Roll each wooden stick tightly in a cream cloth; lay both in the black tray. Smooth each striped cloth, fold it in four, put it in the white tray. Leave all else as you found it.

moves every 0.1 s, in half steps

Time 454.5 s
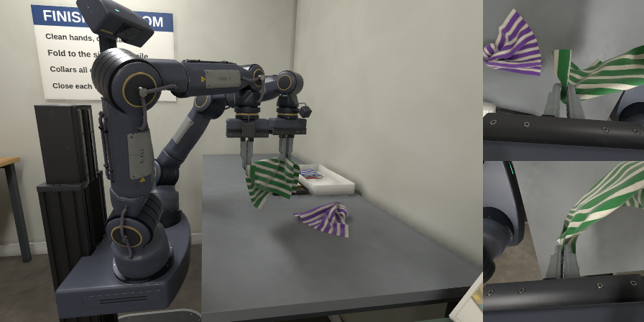C513 R504543425500600500599500511002e449491369 L535544449500600500405500469009e471501491

hold
hold
hold
hold
hold
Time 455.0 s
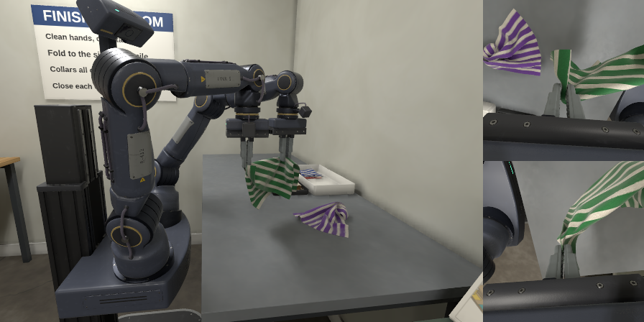C513 R504543425500600500599500511002e449491369 L535544449500600500405500469009e471501491

hold
hold
hold
hold
hold
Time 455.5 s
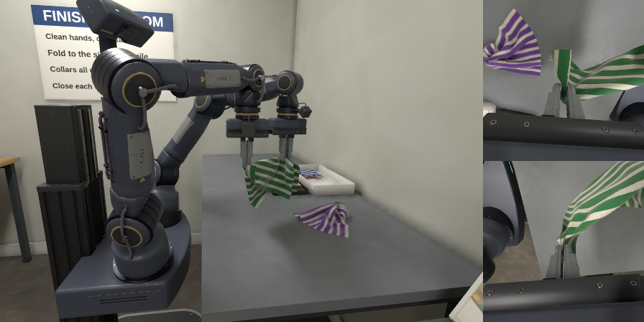C513 R504543425500600500599500511002e449491369 L535544449500600500405500469009e471501491

hold
hold
hold
hold
hold
hold
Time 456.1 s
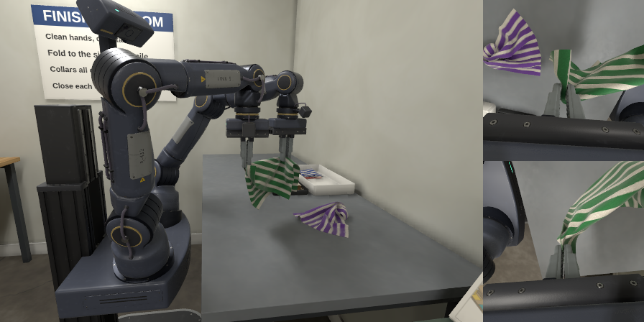C513 R504543425500600500599500511002e449491369 L535544449500600500405500469009e471501491

hold
hold
hold
hold
hold
hold
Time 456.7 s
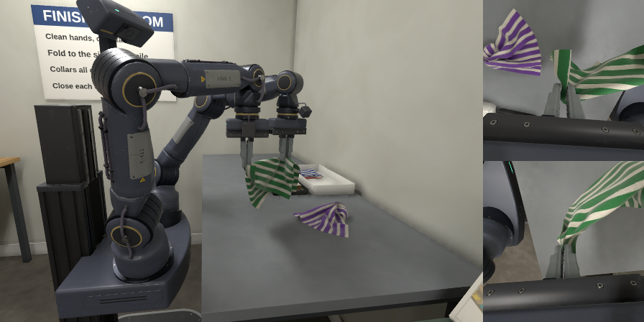C513 R504543425500600500599500511002e449491369 L535544449500600500405500469009e471501491

hold
L498498501500500500505
L498498501500500500503
L498498501500500500519
hold
L497496503500500500529
R498498501 L496490508499502498500
R498496501500498500500 L494480515497504497527
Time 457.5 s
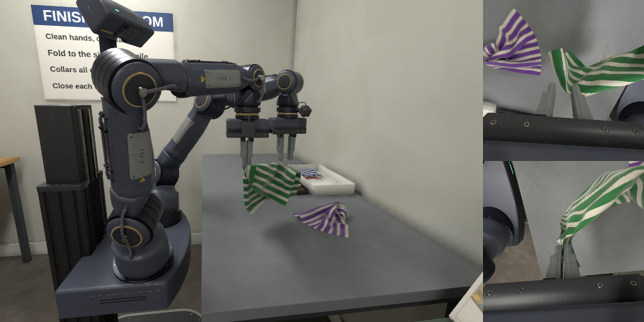C513 R504543425500600500599500511002e449491369 L535543450500600500405500470030e471501491

R498492501 L489476525491508499500
R501490502500498500500 L483474537487512498500
R505486502500496500500 L474484549482514496500
R508482504 L466500554477512495503
R510480503 L455514555473510494500
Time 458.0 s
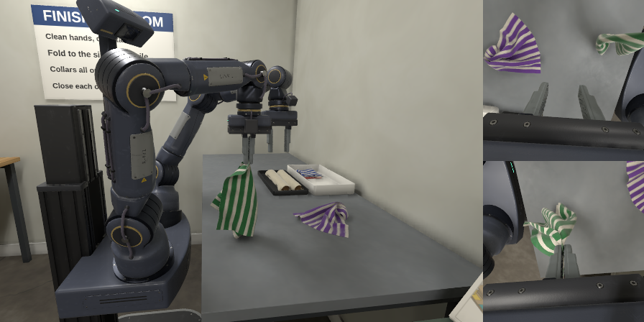C513 R505540425500600500599500513002e451491369 L531538459502599488402499478046e462495506

R510478503500498500500 L446520552468510494500
R510478503 L445524542468508494500
R509478501e523506500 L450526528470506493500
R509480501 L455530515471502495500
R509482501 L456538509471500495500
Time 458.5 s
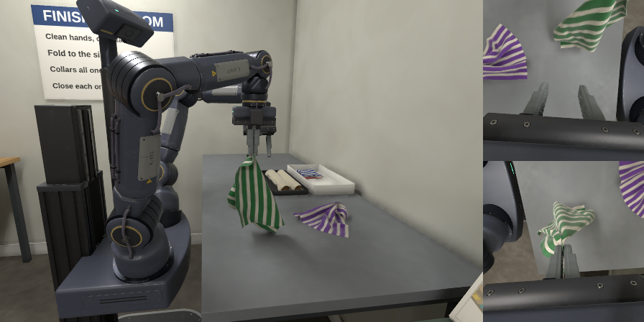C513 R508535425500600500599500514002e456492370 L518545470506592460401501486046e440491523

R505484502 L457542504472500497500
R504486501 L460544501473500496500
R504486499 L464540500478500497500
R504488499 L471532501482500498500
L483520499489500498500
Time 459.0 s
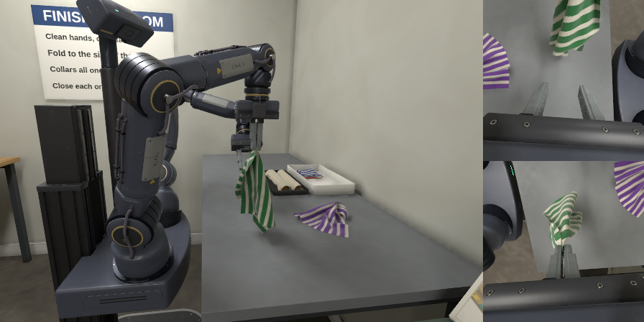C513 R510530426500600500599500514002e459492370 L507557471509578438401500485046e429490527

R500498500 L492508501
R498498501
hold
hold
hold
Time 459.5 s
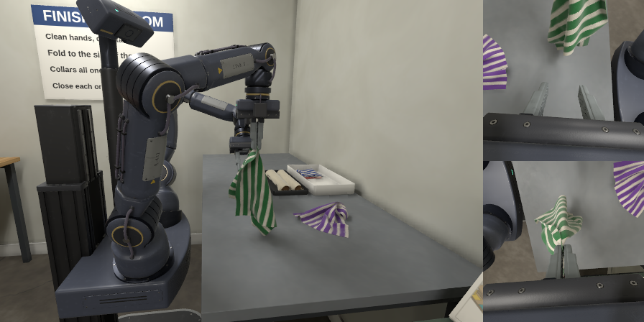C513 R511530426500600500599500514002e459493370 L507558471510577437401501485046e428490527

hold
L499500496
R497500499
hold
R497498499
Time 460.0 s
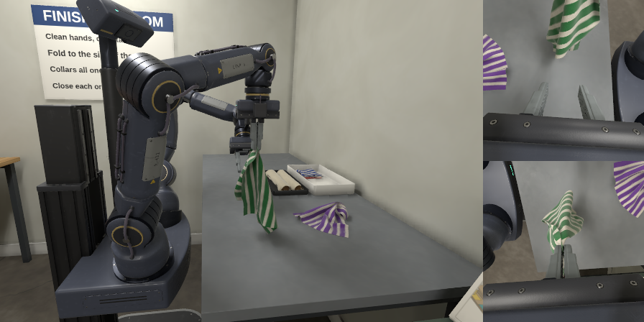C513 R511530426500600500599500514002e459492370 L507559470510577437401501485046e429490527

L498498501
hold
hold
hold
hold
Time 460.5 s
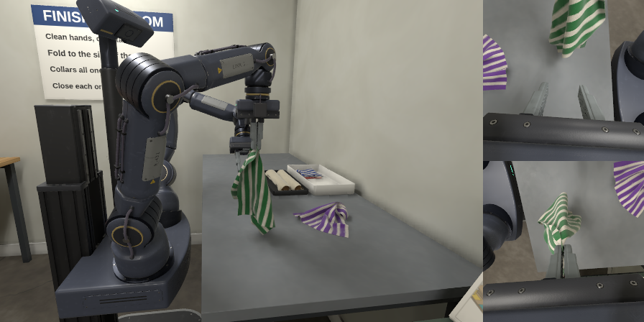C513 R511530426500600500599500514002e459492370 L507559470510577437401501485046e429490527

hold
hold
hold
hold
hold
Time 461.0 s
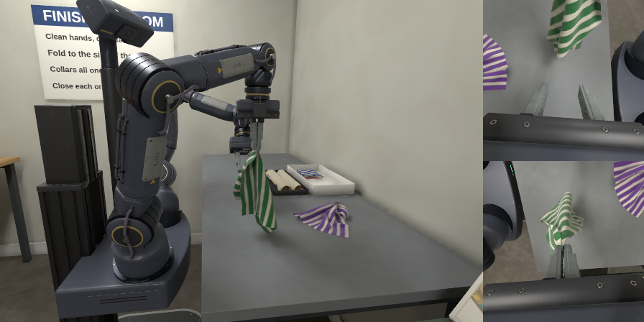C513 R511530426500600500599500514002e459492370 L507559470510577437401501485046e429490527

hold
hold
hold
hold
hold
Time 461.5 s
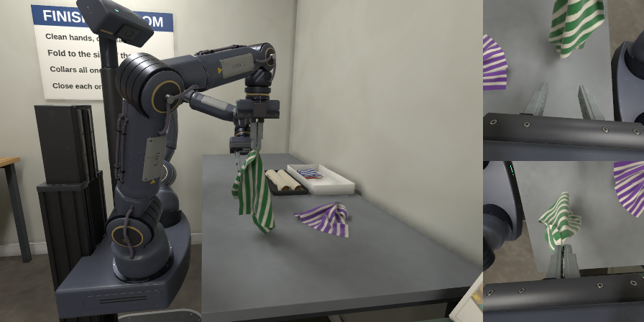C513 R511530426500600500599500514002e459492370 L507559470510577437401501485046e429490527

hold
hold
hold
hold
hold
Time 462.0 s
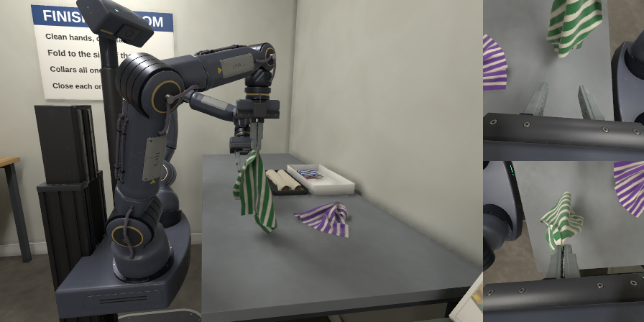C513 R511530426500600500599500514002e459492370 L507559470510577437401501485046e429490527

hold
hold
hold
hold
hold
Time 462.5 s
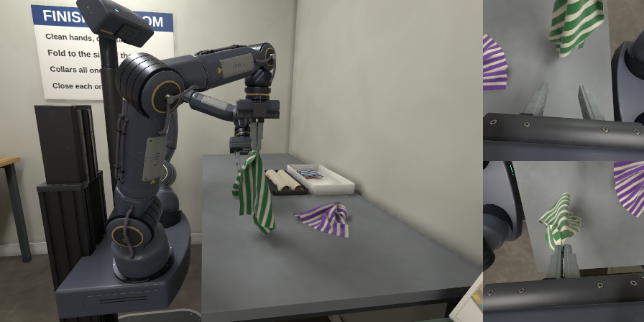C513 R511530426500600500599500514002e459492370 L507559470510577437401501485046e429490527

hold
hold
hold
hold
hold
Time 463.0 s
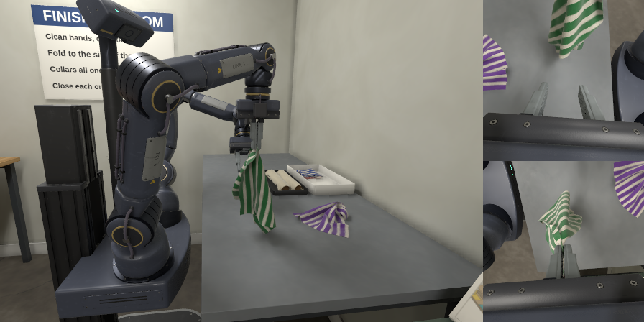C513 R511530426500600500599500514002e459492370 L507559470510577437401501485046e429490527

hold
hold
hold
hold
hold
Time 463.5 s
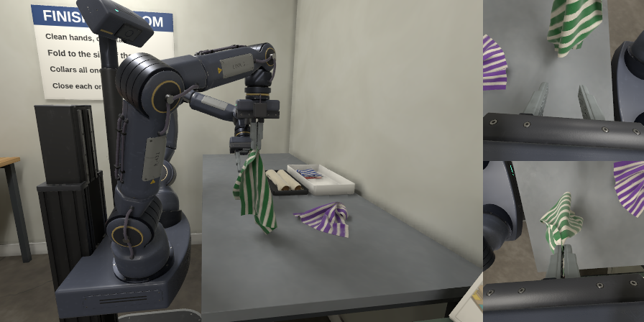C513 R511530426500600500599500514002e459492370 L507559470510577437401501485046e429490527

hold
hold
hold
hold
hold
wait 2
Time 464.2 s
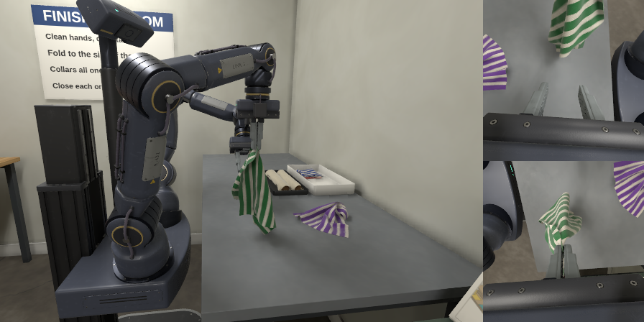C513 R511530426500600500599500514002e459492370 L507559470510577437401501485046e429490527

hold
hold
hold
hold
R497498499500506500500 L499496496498502501500
R497498499500514500500 L498494494
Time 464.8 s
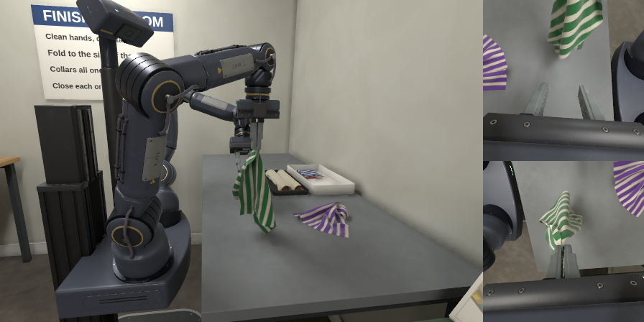C513 R510530426500600500599500512002e459492370 L507558470509577436401500486046e429490527

R498496501500518500500 L499492492496500499500
R498494501499522498500 L501490489
R497494499499526498500 L502490487496500499500
R497496499500528500500 L502490487496500499500
R498496501500530500500 L502488487496500499500
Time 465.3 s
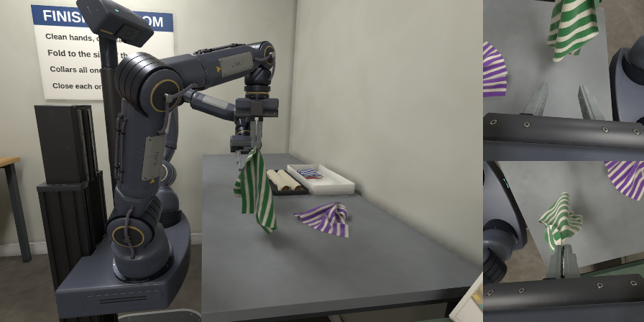C513 R510529425500600500600500490002e458492371 L507556467509574434401500486046e430490527

R498494501500532500500 L501486485496500499500
R497494499500534500500 L501486483493500498500
R497494499500536500500 L501486483493500498500
R498494501500538500500 L501486485494500500500
R498494501500538500500 L501486485494500500500
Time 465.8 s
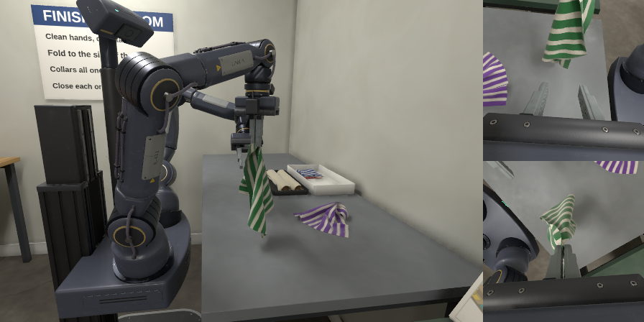C513 R510528426500600500591500458002e458492372 L508553463510570430401500486046e430490527

R497494499500538500500 L501486485495500498500
R497494499500538500500 L502484482495500498500
R497494499500536500500 L502484482494500500500
R498494501500534500500 L501486485494500500500
R498494501500534500500 L501486485493500498500
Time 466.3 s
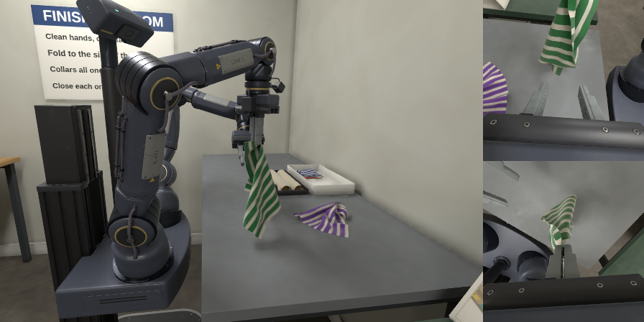C513 R510527425500600500573500432002e458491373 L509549459510567426401500486046e431491527

R497494499500532500500 L501486485
R497494499500530500500 L502488487496500499500
R498494501499528498500 L500490487496500499500
R498496501499526498500 L501490489496500499500
R497496499500522500500 L501492489496500499500
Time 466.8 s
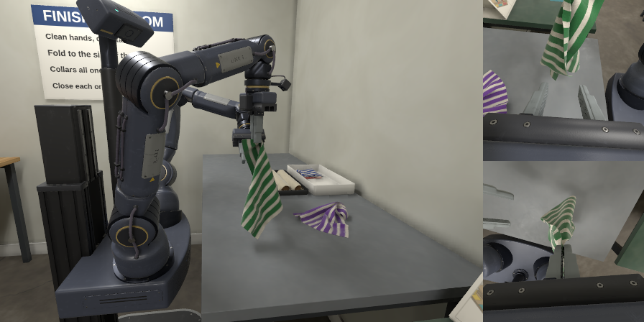C513 R510526426500600500551500414002e458491373 L510546455511563423401500486046e432491527

R497496499502518499500 L499494492
R498498501500514500500 L498494494497500499500
R498498501500508500500
hold
hold
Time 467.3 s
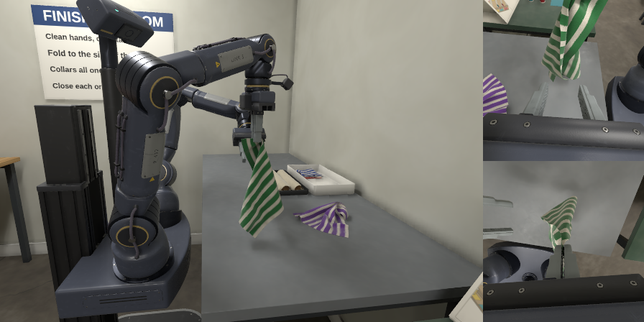C513 R511525426500600500539500408002e458491373 L510545454511561422401500486046e432491527

hold
hold
hold
hold
hold
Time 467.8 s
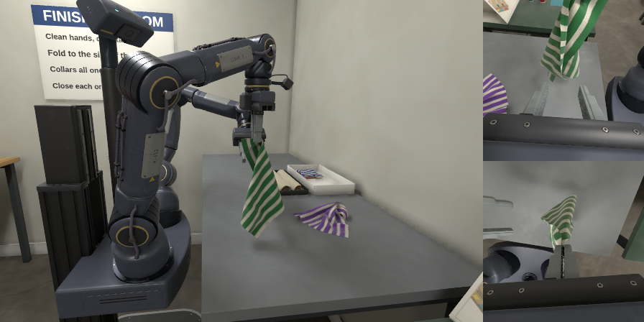C513 R510525426500600500539500408002e458491373 L510545454511561422401500486046e432491527

hold
hold
hold
hold
hold
hold
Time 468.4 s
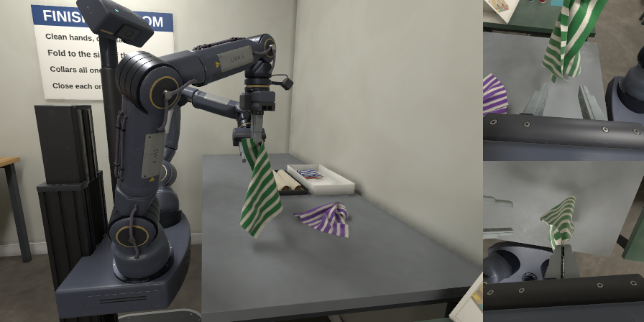C513 R510525426500600500539500408002e458491373 L510545454511561422401500486046e432491527

hold
hold
hold
hold
hold
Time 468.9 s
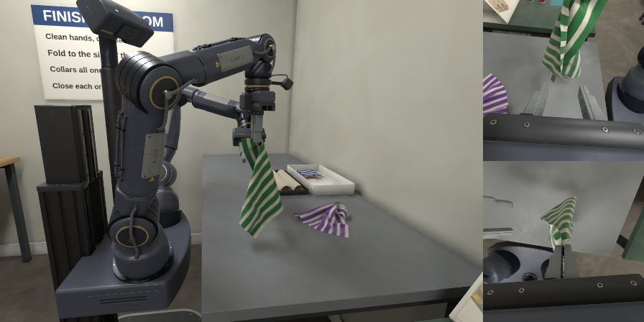C513 R510525426500600500539500408002e458491373 L510545454511561422401500486046e432491527

hold
hold
hold
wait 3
L501504491494500500497
L505508484487500498496
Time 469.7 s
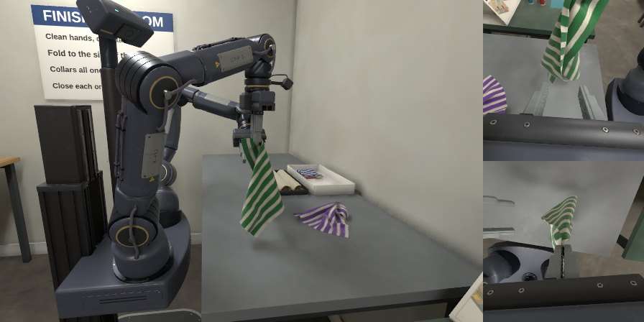C513 R510525426500600500539500408002e458491373 L510545453511560421401500486046e433491527

L510514480482500498500
L509514478480500496496
L509516476480500496500
L507514477484500497500
L504512475489500498500
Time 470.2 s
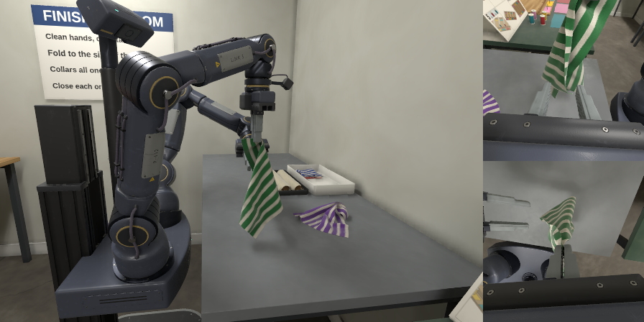C513 R511525426500600500539500408002e458491373 L513550446512545411401500486038e440493528

L503508478491500499500
L501508478493498498500
L501510478496498499497
L501508478496500499500
L502506480
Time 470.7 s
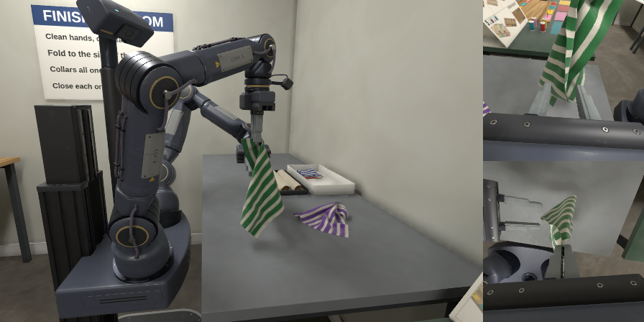C513 R510525426500600500539500408002e457491373 L514553440513540409401500486038e445494528

L501506483497500499500
L501504483497500499500
L500504487497500499500e513502494
L499502490e508500493
L498500494
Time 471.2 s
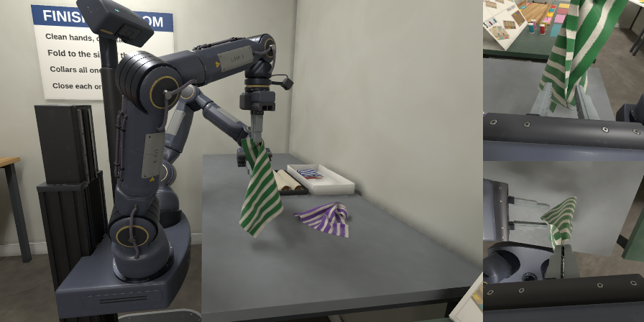C513 R510525426500600500539500408002e458491373 L515554437513538408401500486035e449495528

hold
hold
hold
hold
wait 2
L498500501498500501496
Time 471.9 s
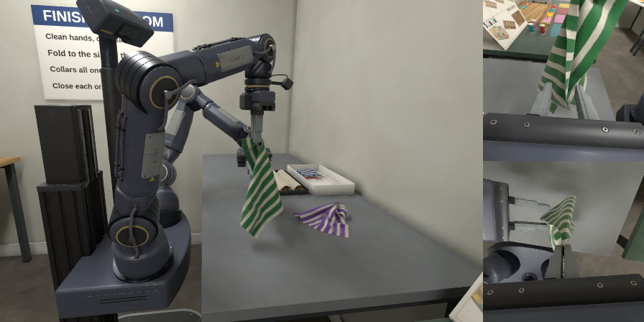C513 R510525426500600500539500408002e457491373 L515554437513538408401500486035e449495527

hold
L498498501500500500500
L497498499500500500496
hold
L498500501500500500496
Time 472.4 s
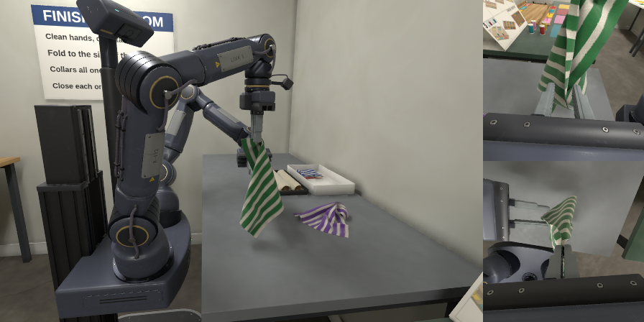C513 R510525426500600500539500408002e458491373 L515554437513537408401500486023e449495528

hold
L498498501500500500496
hold
L499498498500500500496
hold
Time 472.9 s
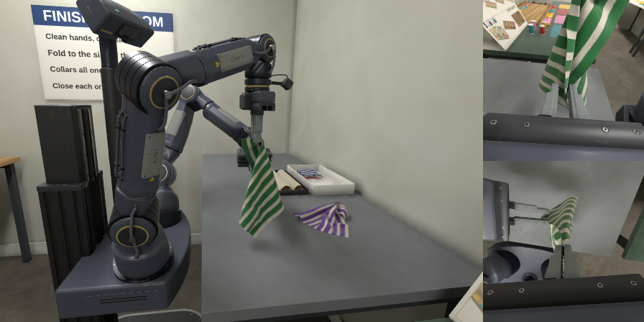C513 R510525426500600500539500408002e458491373 L515554437513537408401499486015e449495528

L498500501500500500496
hold
L498498501499500498497
hold
L497498499502500499497
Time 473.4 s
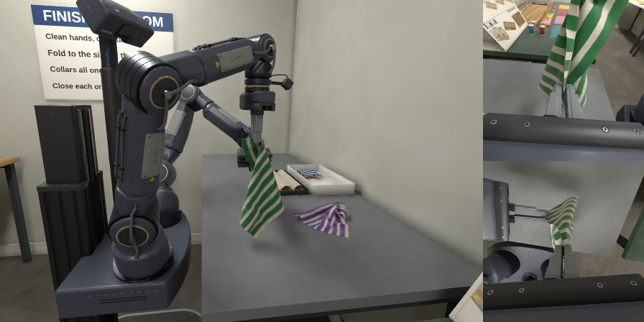C513 R510525426500600500539500408002e458491373 L515554437513537408401500486002e449495528

hold
L498500501500500500500
L498500501
hold
L497498499500500500505
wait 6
